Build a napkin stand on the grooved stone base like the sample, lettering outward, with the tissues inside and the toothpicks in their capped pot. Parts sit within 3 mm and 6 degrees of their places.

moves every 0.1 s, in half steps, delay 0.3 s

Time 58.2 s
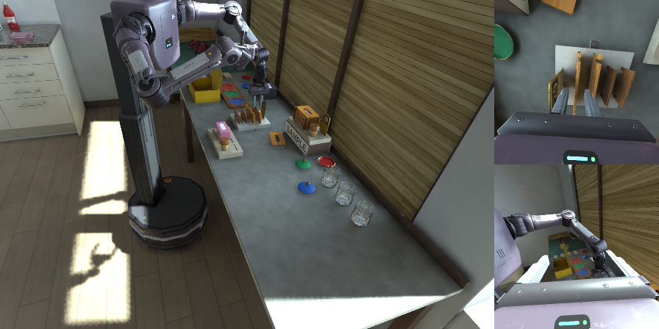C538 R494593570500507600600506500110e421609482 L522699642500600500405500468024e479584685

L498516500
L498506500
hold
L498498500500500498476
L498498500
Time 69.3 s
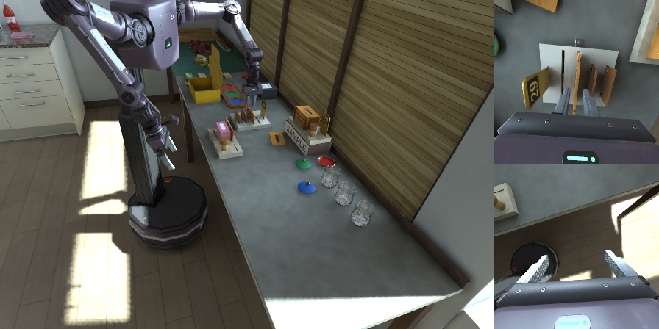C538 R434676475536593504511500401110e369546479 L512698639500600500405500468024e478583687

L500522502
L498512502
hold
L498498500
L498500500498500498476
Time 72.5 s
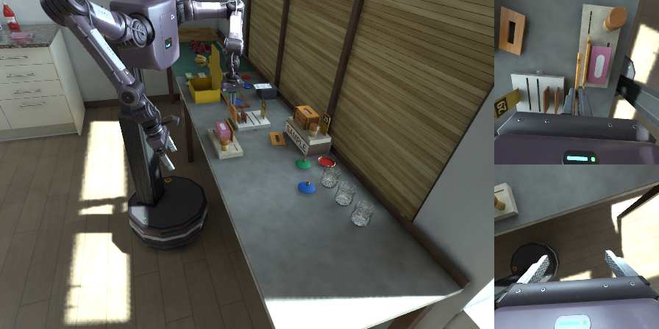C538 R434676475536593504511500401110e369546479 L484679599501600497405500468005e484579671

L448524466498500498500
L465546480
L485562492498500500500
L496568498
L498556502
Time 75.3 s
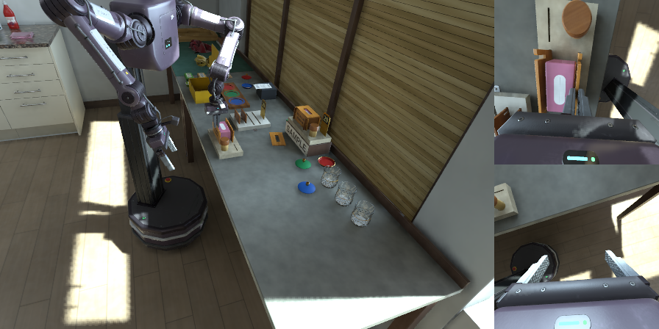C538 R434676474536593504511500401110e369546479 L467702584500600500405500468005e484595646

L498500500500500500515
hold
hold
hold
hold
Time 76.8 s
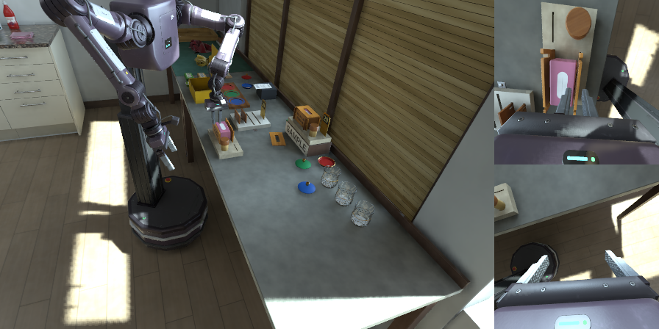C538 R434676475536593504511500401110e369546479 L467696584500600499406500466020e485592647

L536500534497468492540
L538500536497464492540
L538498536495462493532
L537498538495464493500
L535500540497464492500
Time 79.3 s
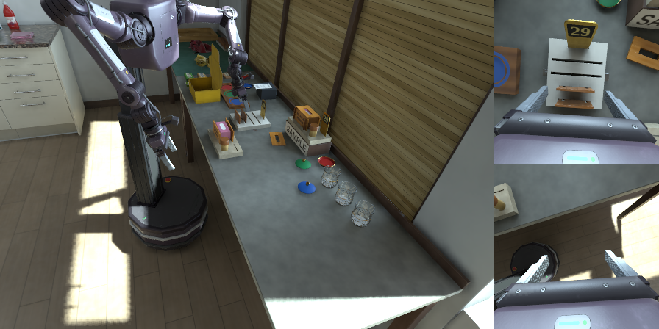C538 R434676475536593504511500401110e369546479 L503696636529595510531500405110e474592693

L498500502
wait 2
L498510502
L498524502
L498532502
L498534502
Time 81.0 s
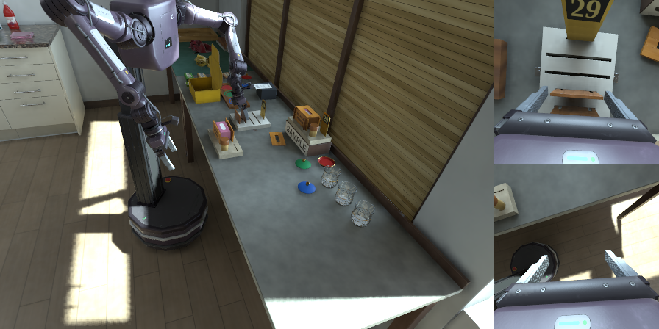C538 R434676475536593504511500401110e369546479 L503710636529595510532500405110e474598690

L498498502500500500493
L498498500500500500493
L498500502500500500493
L500500502
hold
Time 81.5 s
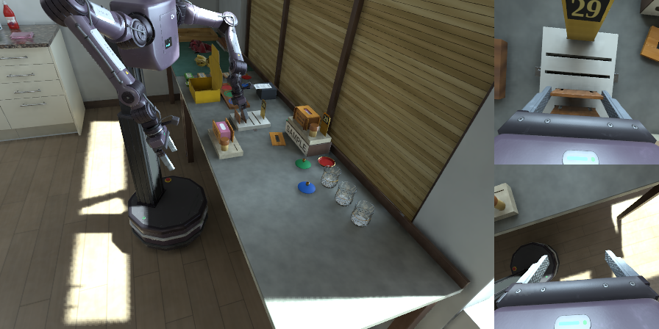C538 R434676475536593504511500401110e369546479 L503710636529595509532500405094e474598690

L498500502500500500493
L498500502500500500504
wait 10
L498482502
L498462502
L500438502e501468510
L498424500e502460514
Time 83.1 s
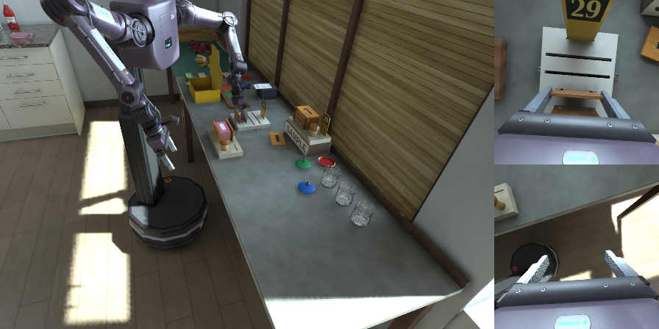C538 R434676475536593504511500401110e369546479 L503710636529595509532500405093e474598690

L496426498500504500500
L491438495500510500500
L486458488500518500500
L482476482500524500500
L479488476500530500500
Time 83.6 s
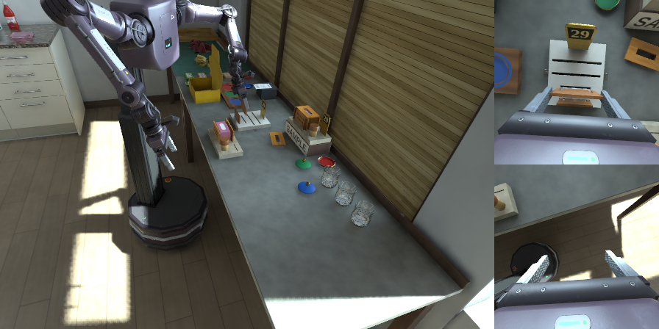C538 R434676475536593504511500401110e369546479 L503692635529595508530500404093e473590694

L475492475500534500500
L473494473500536500500
L473494473500536500500
L473494473500536500500
L472494471498536500500e502492500
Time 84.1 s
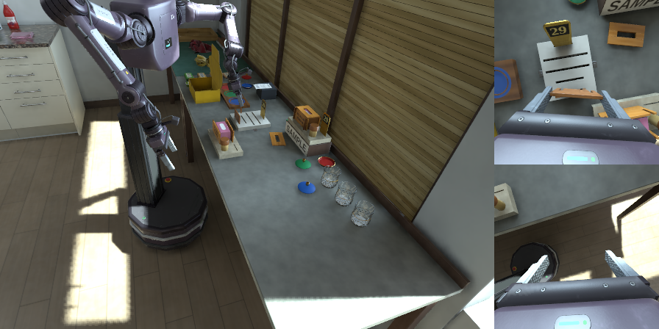C538 R434676475536593504511500401110e369546479 L497687629530595501503500400093e473587696

L473494473498538500500
L473492473500538500500
L471492473500536500500
L471494473500536500500
L471494473498536500500
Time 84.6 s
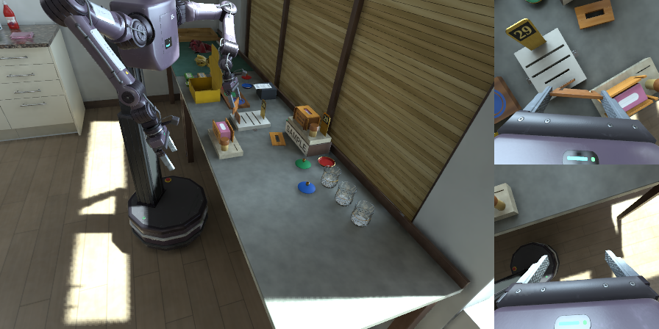C538 R434676475536593504511500401110e369546479 L491686622529595491471500404093e473586696

L471494473498536500500
L471494473500536500500
L471494473500536500500
L473492473500536500500e511492487
L471492473500536500500e512490482
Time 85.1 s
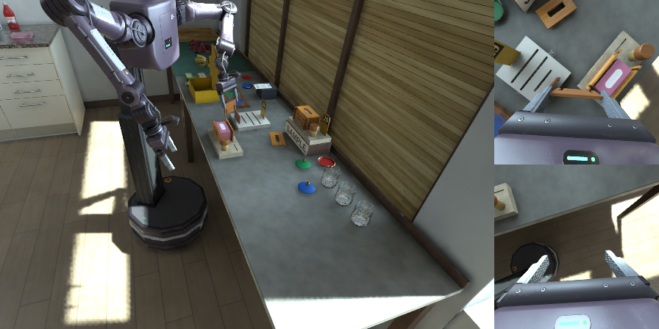C538 R434676475536593504511500401110e369546479 L483684613523595481437499422093e473586695

L469494473500536500500e512494482
L471494475500536500500e510496483
L473494477498532500500
L476496481498528500500
L482504486500522500500
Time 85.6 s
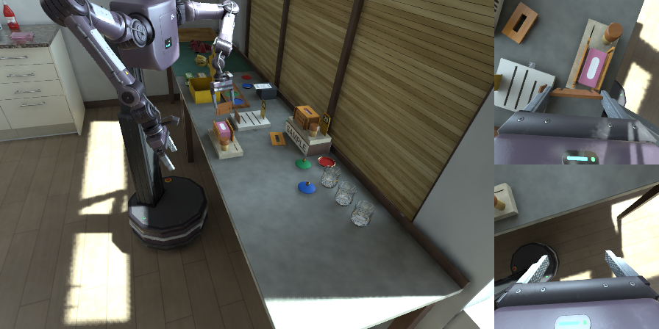C538 R434676475536593504511500401110e369546479 L475683605515595474414500448093e476584691

L489512491500514498500
L494522497500506500500
L496526500500502500500
L498518504
hold
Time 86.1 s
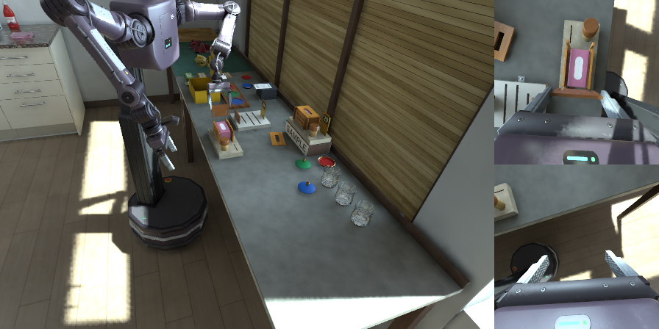C538 R434676475536593504511500401110e369546479 L470683600510595471406500467093e478585687

hold
hold
hold
hold
hold
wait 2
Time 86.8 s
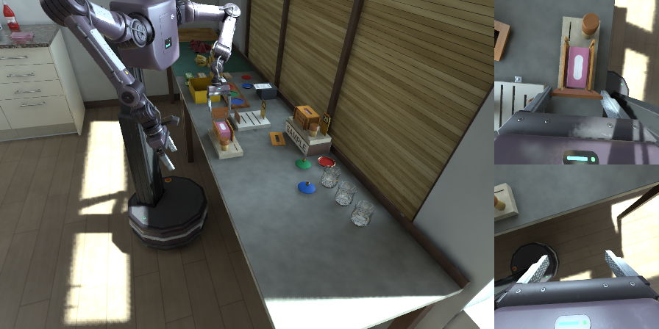C538 R434676475536593504511500401110e369546479 L470687600510595471405500468093e478587686

L496502502
L496506502498502500500
L496516502
L498524502500500500500
L498532502
L498534502
L498528502
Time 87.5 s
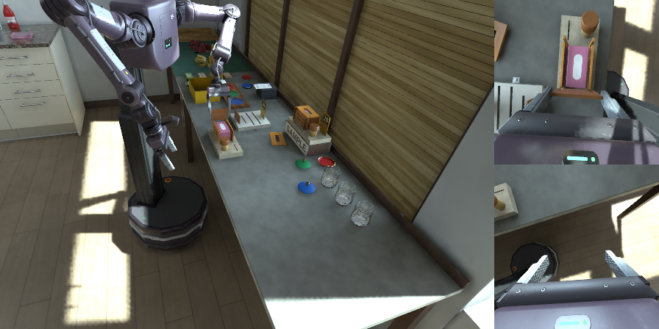C538 R434676475536593504511500401110e369546479 L470689600509595471405500469093e478588687

L498518502
L498512502
L498510502
L498506502
hold
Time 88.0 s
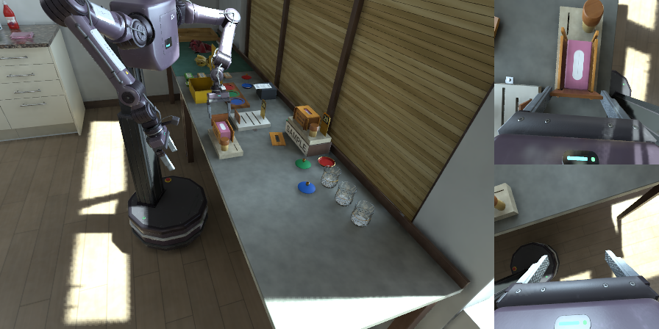C538 R434676475536593504511500401110e369546479 L470697600509595471405500468093e478593685

L498506502
hold
hold
L496494502
L496478502
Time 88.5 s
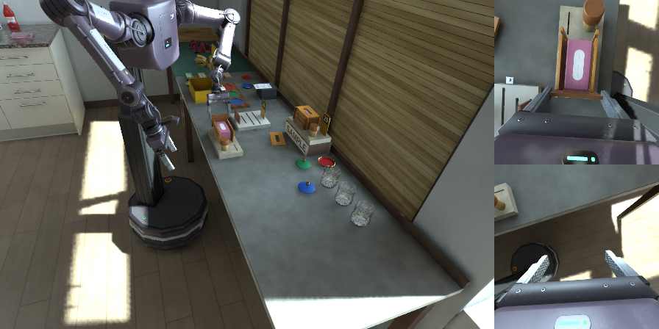C538 R434676475536593504511500401110e369546479 L470698600511595471405501468093e478593684

L500464502500500500500e504474502
L498460502
L496462500
L498466502
L498478504
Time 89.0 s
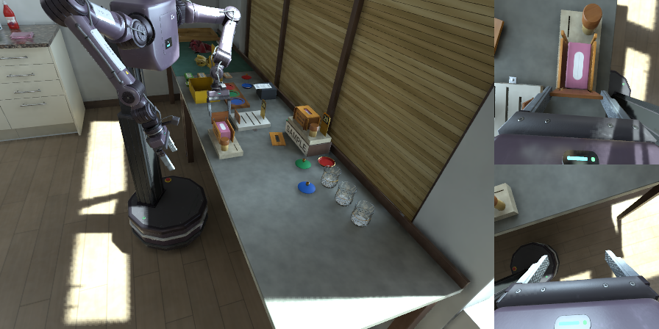C538 R434676475536593504511500401110e369546479 L470693600510595471405500468093e478591685

hold
L498498502
hold
hold
hold
hold
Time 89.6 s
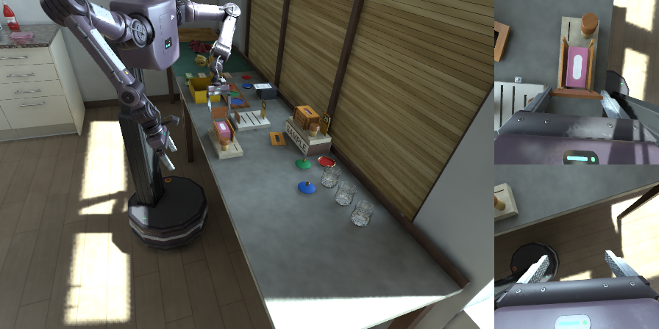C538 R434676475536593504511500401110e369546479 L470687600510595471405500469093e478587686

hold
L500504502498500502500
L500508502496502502500
L498516502
L498526500
L498534502
L498534502
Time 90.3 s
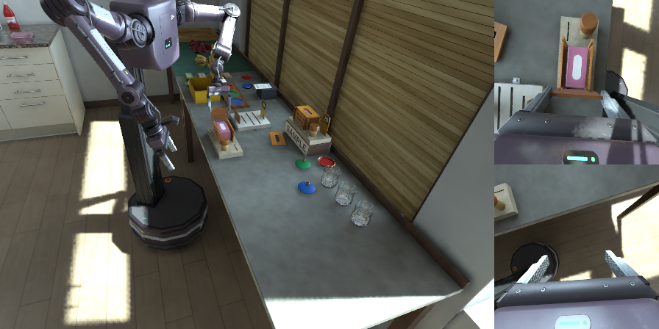C538 R434676475536593504511500401110e369546479 L470688600508595470405499469093e478587687

L498526502
L498518502
L498514502
L498512502
hold
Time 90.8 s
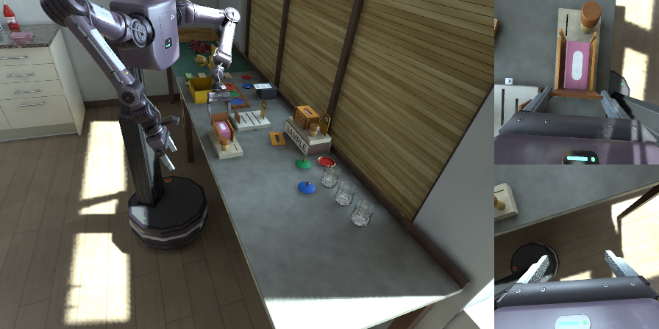C538 R434676475536593504511500401110e369546479 L470696600508595470405499469093e478592686

L496506502
hold
hold
L498490502500500502500
L498472502
L498460502
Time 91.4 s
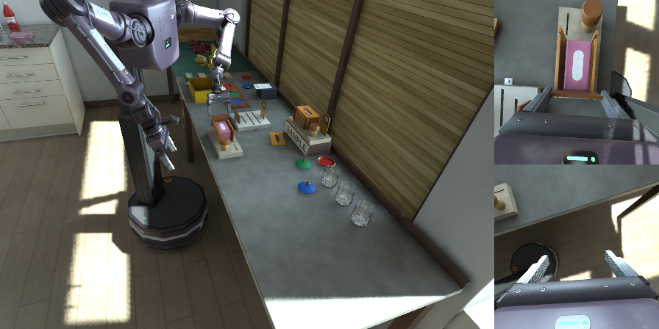C538 R434676475536593504511500401110e369546479 L470698600510595470405500469093e478593685

L496460502
L498464502
L498470502e502480502
Le502488496
L498494502
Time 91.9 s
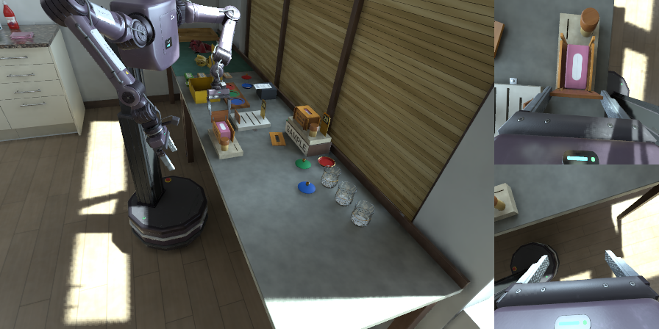C538 R434676475536593504511500401110e369546479 L470691600509595470405499469093e478590687

hold
hold
L498500502
hold
hold
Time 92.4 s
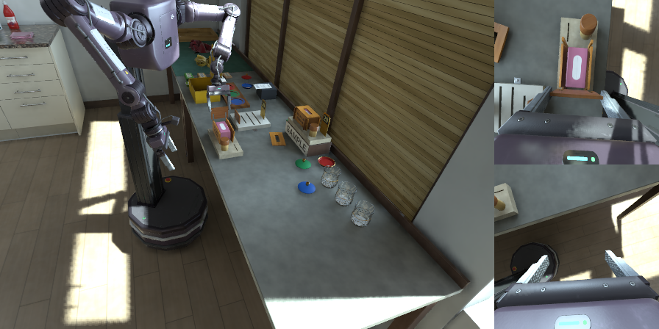C538 R434676475536593504511500401110e369546479 L470687600509595470405499469093e478587687

hold
L498502502498500500500
L498508502496500500500
L498518502496500500500
L498526502
L498534502
L500534502
L498528502
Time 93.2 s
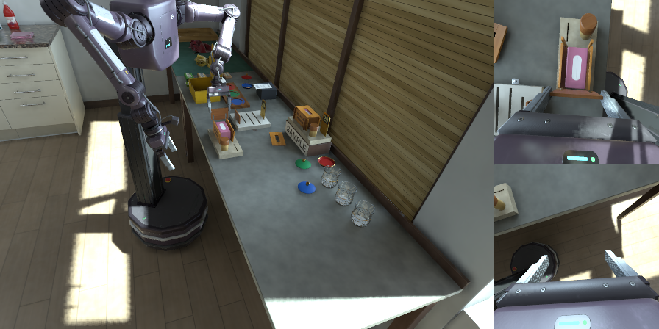C538 R434676475536593504511500401110e369546479 L470689600509595469405498469093e477589688

L498518502
L498514502
L498510502
L498508502
hold
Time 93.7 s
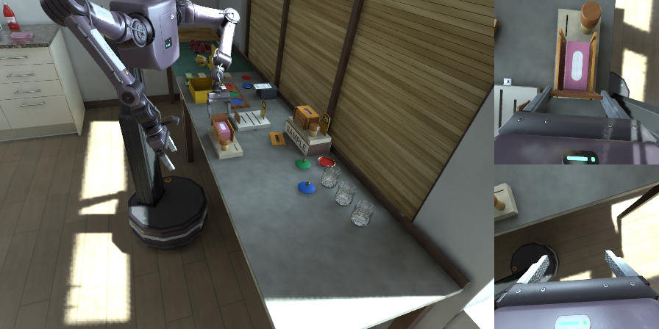C538 R434676475536593504511500401110e369546479 L470697600508594468405498469093e477593687

hold
L498490502
L498474504500500500500
L498462502
L496460502500500500500e504472504
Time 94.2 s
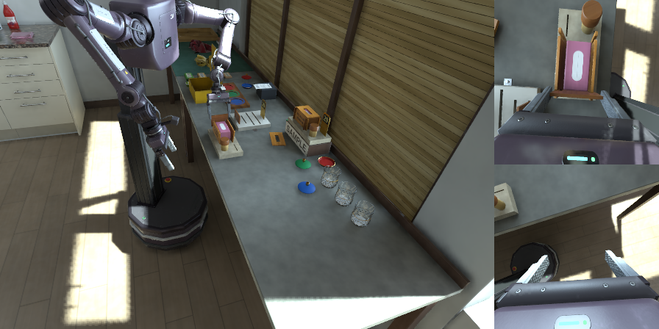C538 R434676475536593504511500401110e370546479 L470698600510594468405499469093e477594686

L496464502
L498470502500502502500
L500482502
hold
L498500502
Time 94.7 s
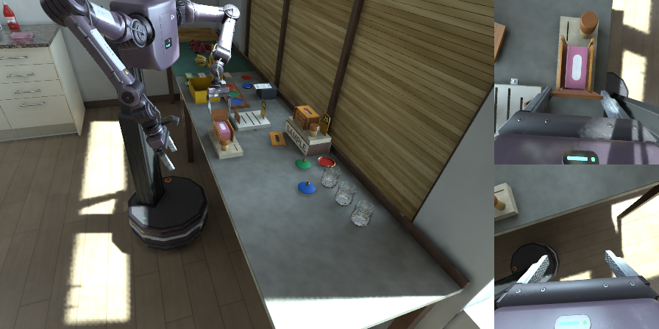C538 R434676475536593504511500401110e369546479 L470689600509594468405499469093e477588688

hold
hold
hold
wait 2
L498502502
L498506502498500500500
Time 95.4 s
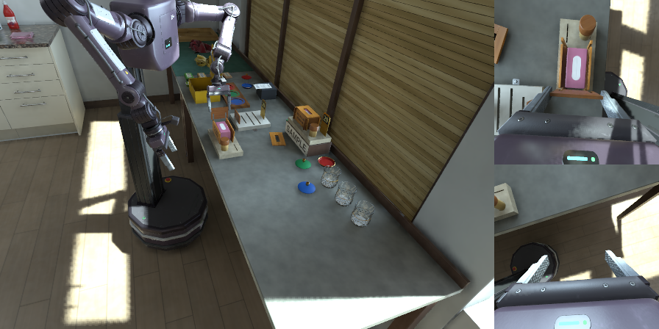C538 R434676475536593504511500401110e369546479 L470687600508594468405498470093e477587688

L498516500
L498526502
L498532502
L500534502
L498526502
L498518502
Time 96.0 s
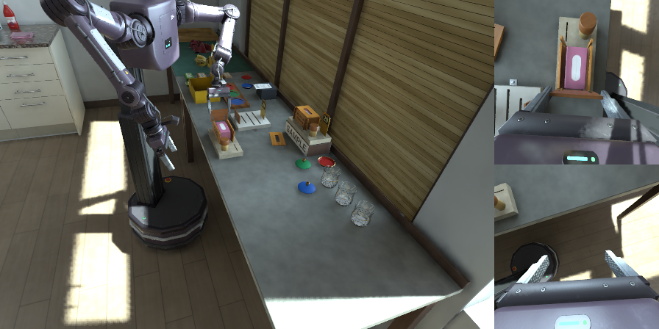C538 R434676475536593504511500401110e369546479 L470691600508594468405498470093e477589688

L498514502
L498512502
hold
hold
L498506502
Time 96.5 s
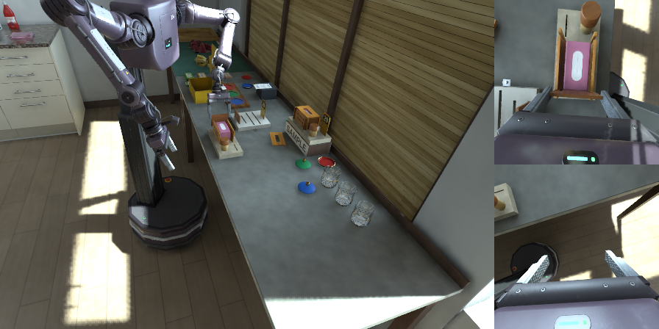C538 R434676475536593504511500401110e369546479 L470698600508594468405498470093e477593687

hold
L498504502
L498490502
L498472502500500500500
L500460502
L498460502
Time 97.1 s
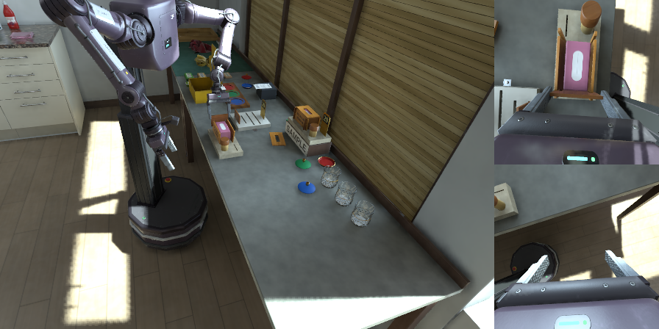C538 R434676475536593504511500401110e369546479 L470698600509594468405499470093e477593687

L498464502
L496472502498500502500
L498484502
L498494502
hold
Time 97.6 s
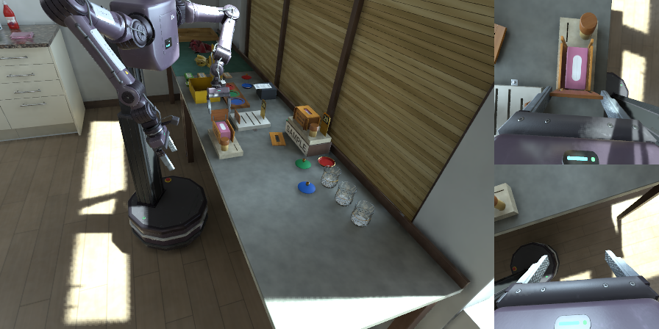C538 R434676475536593504511500401110e369546479 L470689600509594468405499470093e477589689

hold
hold
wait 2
L502498504498500502500
L504498504497500506500
L506498503495500509500
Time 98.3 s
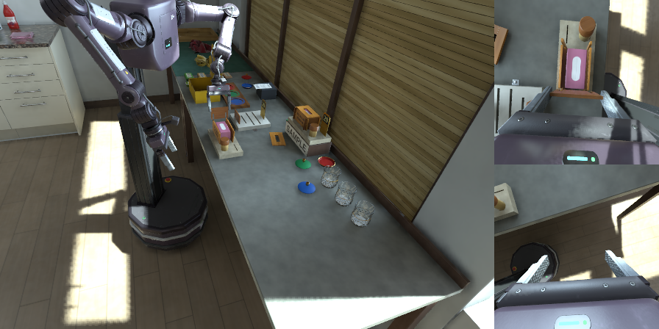C538 R434676475536593504511500401110e369546479 L470687600508594467405498470093e476588690

L507498505495500509500
L505500505497500508500
L505500505497500508500
L502508504
L500518502
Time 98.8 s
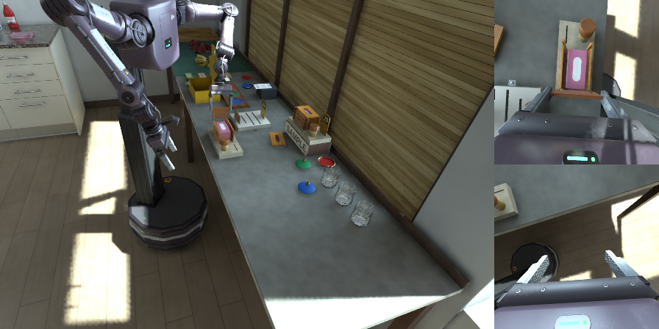C538 R434676475536593504511500401110e369546479 L471687600502593464405490470093e475588692

L496526502e507506487
L498530502e506510485
L500526502
L498520502
L498514502
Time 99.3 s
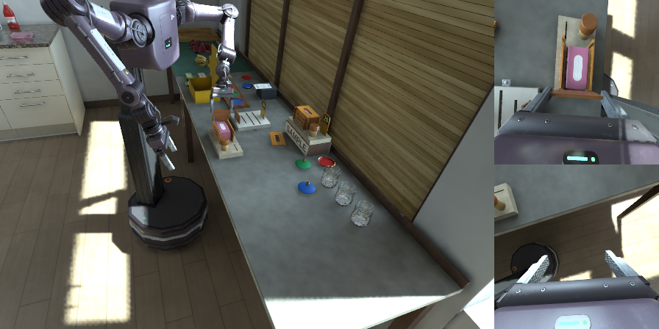C538 R434676475536593504511500401110e369546479 L472691601499593463405487470093e475589692

L498512502
L498510502
L496508502
L494504501
L494502501502500498500
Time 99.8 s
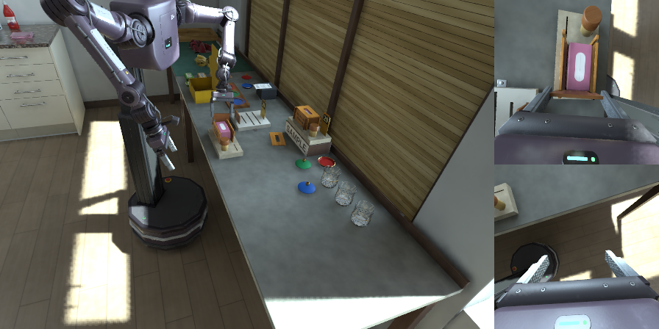C538 R434676475536593504511500401110e369546479 L472697601499593463405487470093e475592690

L494500501
L494500501500500498500
L494500501502500496500
L494500501503500492500
L494500501503500492500
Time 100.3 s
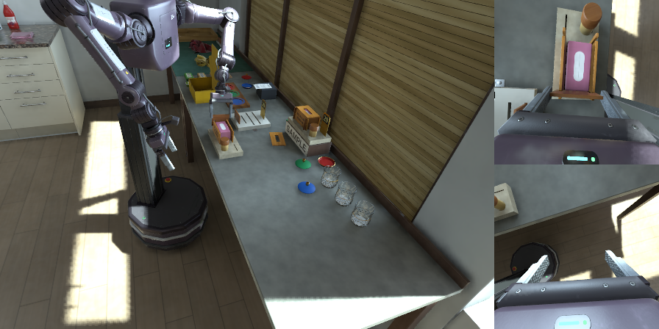C538 R434676475536593504511500401110e369546479 L471698600500593464405489470093e476593689

L496502500501500492500
L496504502501500494500
L496502502501500494500
hold
hold
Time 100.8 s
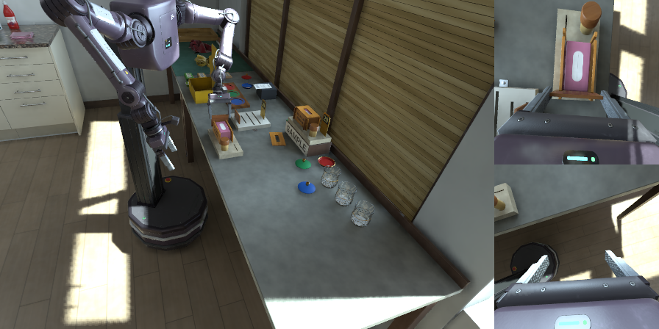C538 R434676475536593504511500401110e369546479 L470698600506594466405496470093e476594688

hold
L498510502
L498520502
L498524502
L500524502
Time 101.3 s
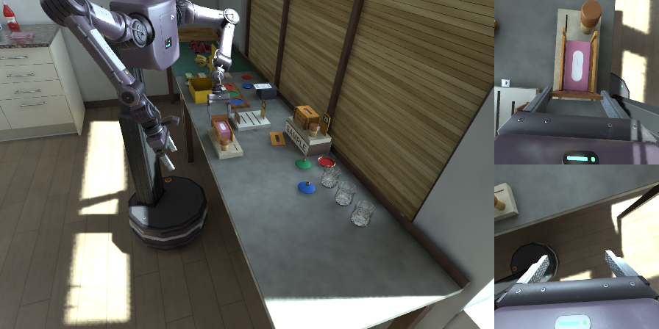C538 R434676475536593504511500401110e369546479 L470699600509594466405498470093e476594688

L498518502
L498512502
L498506502
hold
hold
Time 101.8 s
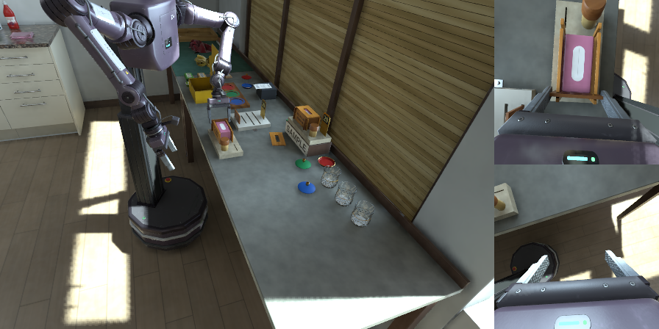C538 R434676475536593504511500401110e369546479 L470705600508594466405498470093e476597686

L498498502500500500515
hold
hold
hold
hold
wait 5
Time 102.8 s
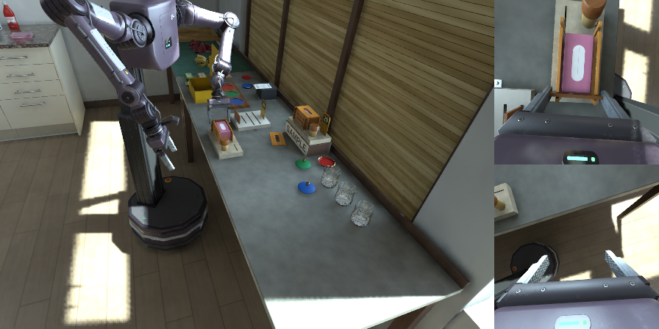C538 R434676475536593504511500401110e369546479 L470706600508594466405498470098e476598686

hold
hold
hold
hold
L498482502
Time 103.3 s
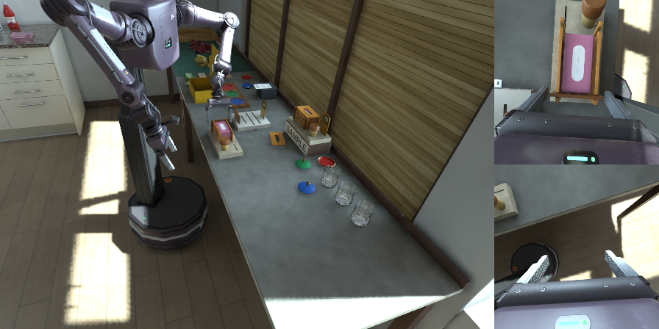C538 R434676475536593504511500401110e369546479 L470706600508594466405498470108e476598686

L498464502
L498454502
L500452502500498500500
L503464506500492500500
L505480511500486500500
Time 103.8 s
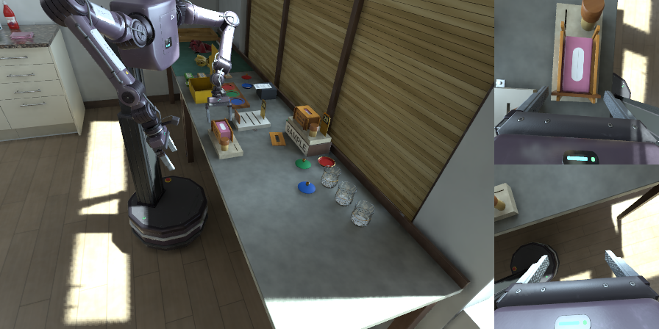C538 R434676475536593504511500401110e369546479 L470703600508594466405498470108e476596687

L512492517500480500500
L515498522500472500500e495496507
L517502526500468500500
L519500526500466502500
L519500526502464502500
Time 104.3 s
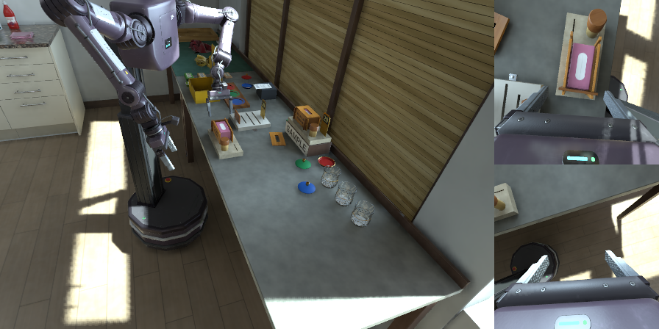C538 R434676475536593504511500401110e369546479 L471694602512594467408498460108e475592690

L517500528502464500500
L517500528500464500500
L517500528500464500500
L519500528502464500500
L519500528502464500500
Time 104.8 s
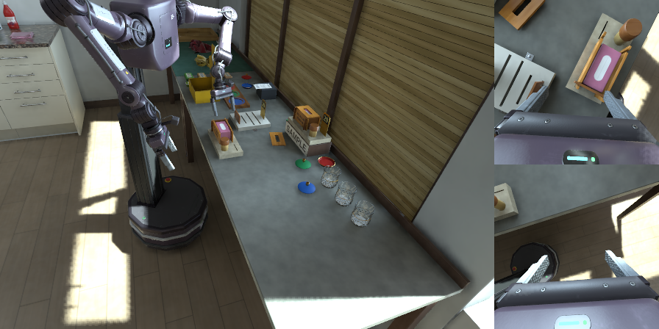C538 R434676475536593504511500401110e369546479 L476694608520594473424497435108e473593694

L517500526500464500500
L517500528500464500500
L517500528502466500500
L517500528502466502500
L515500528500464502500e505496493
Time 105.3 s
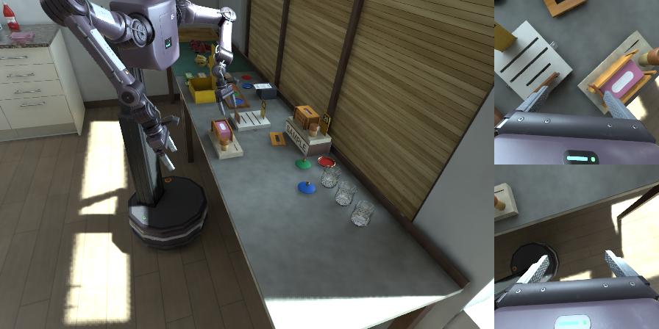C538 R434676475536593504511500401110e369546479 L482694616528595483454498411108e472594695

L517500528500464500500e505496495
L517500528502464500500
L515500528502464500500
L515500528502464500500
L515500528500464500500
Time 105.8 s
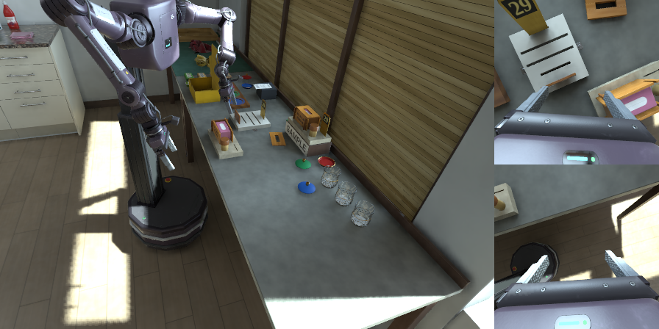C538 R434676475536593504511500401110e369546479 L488695623531595494486498401108e472594695

L513500527500468500500
L513502525500472502500
L508508519500478502500
L506514513502484500500
L503522508
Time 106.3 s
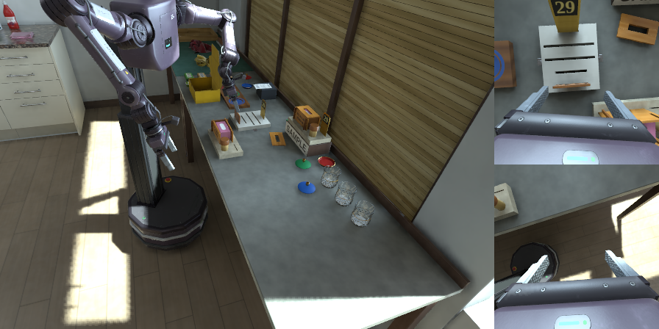C538 R434676475536593504511500401110e369546479 L492695630531595506520499402108e472596694

L500526504500498500500
L496518502
L498506502
hold
L498500502
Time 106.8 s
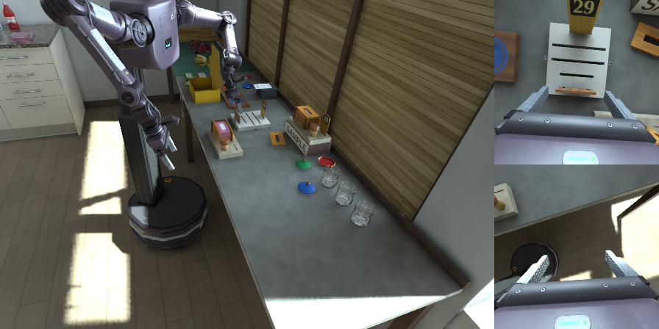C538 R434676475536593504511500401110e369546479 L494700633529595510532500405108e473598692

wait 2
L498510502
L498522502
L498532502
L498534502
L498528502
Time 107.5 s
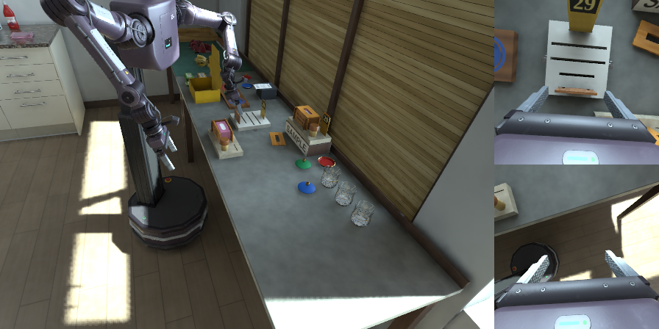C538 R434676475536593504511500401110e369546479 L494701633529595510532500405108e473599692

L498520502
L498510502
hold
hold
L498500502500500500493
